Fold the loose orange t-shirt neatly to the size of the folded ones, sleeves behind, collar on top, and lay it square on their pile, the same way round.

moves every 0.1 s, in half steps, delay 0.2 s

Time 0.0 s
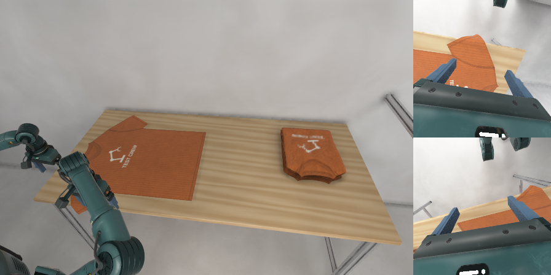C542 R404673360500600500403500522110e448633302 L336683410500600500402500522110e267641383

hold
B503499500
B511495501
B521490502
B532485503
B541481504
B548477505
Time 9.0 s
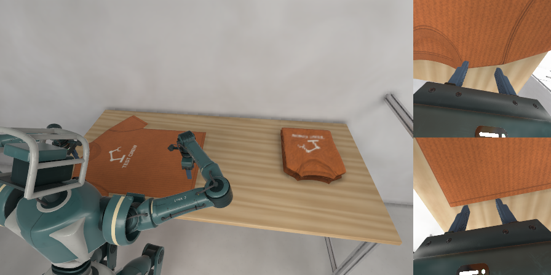C542 R475718432500600500513500599060e507662365 L323718454500600500486500401060e258656416

hold
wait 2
R500508500 L498508499
R500518500500502500500 L498518499
R500528500e504522501 L499528502
R500534500e504522501 L499534502
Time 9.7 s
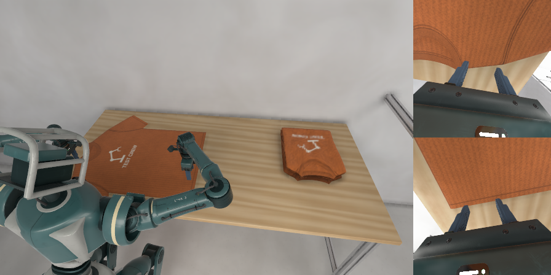C542 R475720432500600500513500599060e507662365 L322720454500600500486500401060e258657416

R501538498e502512501 L500536500498500499500e495528506
R500536497 L498534499e498526506
R500530500 L497530500
R500522500 L500520500
L500510500
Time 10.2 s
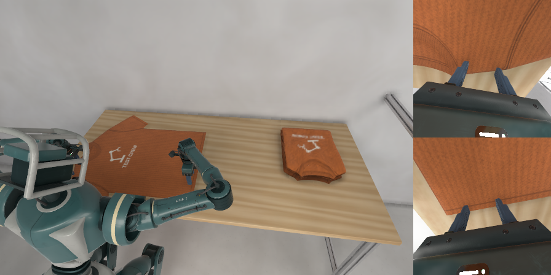C542 R475729432500600500514500599060e507666365 L322729454500600499486499401060e258661418

R500502500
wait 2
R500502500 L500502500
R500504500 L500504500
R500506500 L500506500
R500506500 L500506500
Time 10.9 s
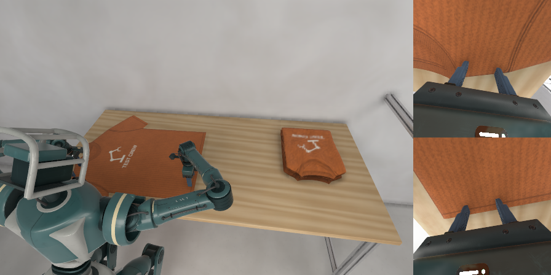C542 R475731432500600500514500599060e507667366 L322731454500600499486499401060e258662418

R500506500 L500506500
R500506500 L500506500
R500506500 L500506500
R500506500 L500506500
R500504500
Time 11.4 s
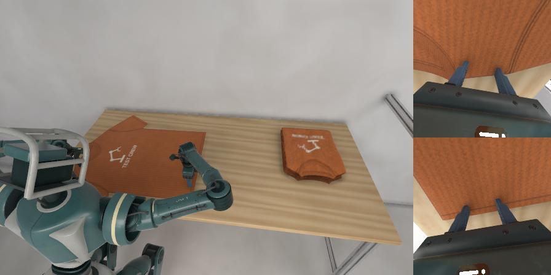C542 R475733432500600500514500599060e507667366 L322733454500600499486499401060e258662419

R500502500
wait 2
R500502500 L500502500
R500504500 L500504500
L498506499
R500506500
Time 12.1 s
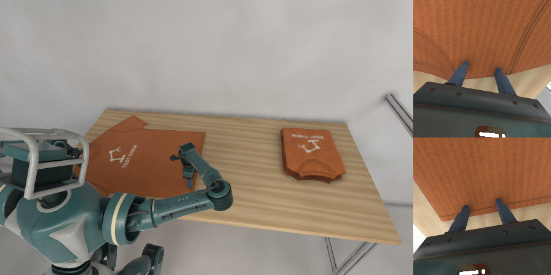C542 R475733432500600500514500599060e507667366 L322733454500600500486500401060e258662419

L500506500
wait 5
R500506500499500502495 L498506499499500502495
hold
hold
hold
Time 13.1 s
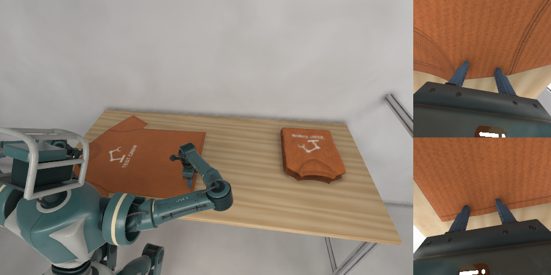C542 R475734432500600500514500599055e507667366 L322733454500600500486500401055e258662419

R500506497498500499495 L500506500498500499495
hold
hold
hold
R500506500499500502494 L498506499499500502494
hold
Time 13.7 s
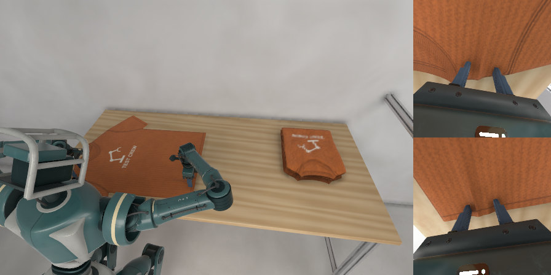C542 R475734432500600500514500599050e507667366 L322733454500600500486501401051e258663418

hold
hold
R501508498500502500495 L500506497497500500495
hold
R500506497
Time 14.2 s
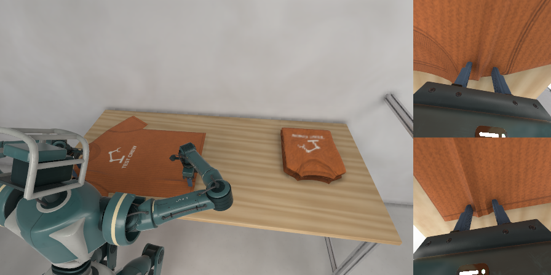C542 R475734432500600500515500599040e507667366 L322733454500600500486500401041e258663419

hold
R500506500498500499495 L498506499499500502494
hold
hold
R501506498
R501506498499500502494 L500506500497500500495
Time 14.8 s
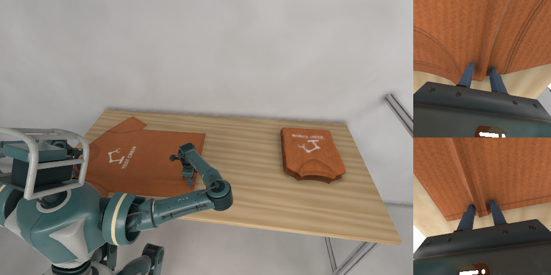C542 R475734432500600500515500599035e507667366 L322733454500600500486500401035e258663419

hold
L500506497
hold
R500508500500500500495 L498506499500500500495
hold
R501506498
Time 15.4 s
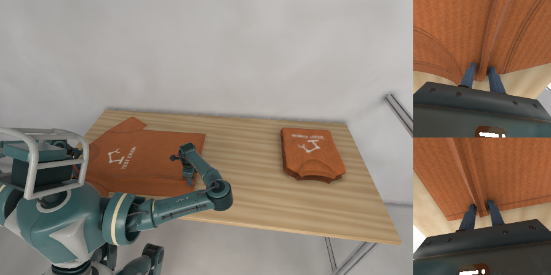C542 R475734432500600500515500599026e507667366 L322733454500600500486500401027e258663419

hold
R501506498498500499495 L500506497497500500494
hold
hold
R501508498
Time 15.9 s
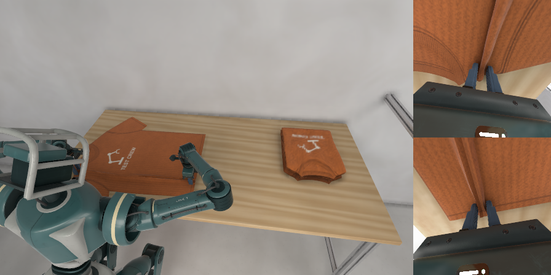C542 R475734432500600500515500599021e507667366 L322733454500600500486500401020e258663418

R500508500499500502494 L500506500499500502495
hold
R501506498
L498508499
R501506498500500500495 L498506499498500499495
hold
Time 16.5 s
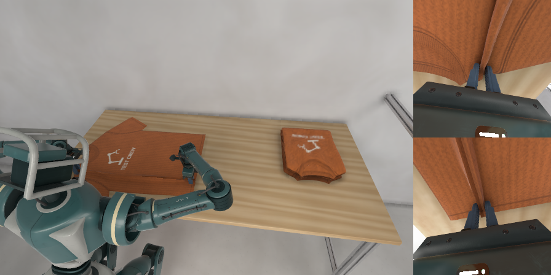C542 R475734432500600500515500599015e507667366 L322733454500600500486500401016e258663419

hold
R500508500 L500506500499500502500
R500508500498500499497 L500506500499500502496
R501506498
hold
hold
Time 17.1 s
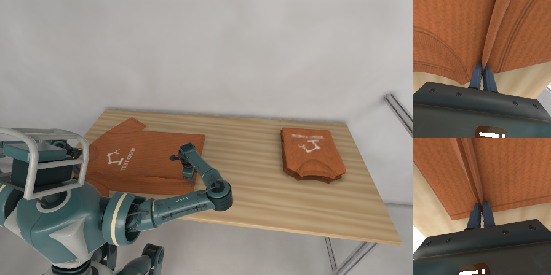C542 R475734432500600500515500599008e507667366 L322733454500600500486500401007e258663419

hold
hold
R501508498
hold
hold
R501506498
hold
hold
R501508498
hold
hold
R501506498
hold
hold
hold
R501508498
hold
hold
hold
R501506498
hold
hold
hold
R501508498
hold
hold
hold
R501506498
hold
hold
R501508498
hold
hold
R501506498
hold
hold
R501508498
hold
hold
hold
R501506498
hold
hold
R501508498
hold
hold
hold
R501506498
hold
hold
R501508498
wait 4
R501506498
hold
hold
R501502498 L498502499
R502496501499498502500 L499496502
R503484505 L500486506
R504472511 L499474510
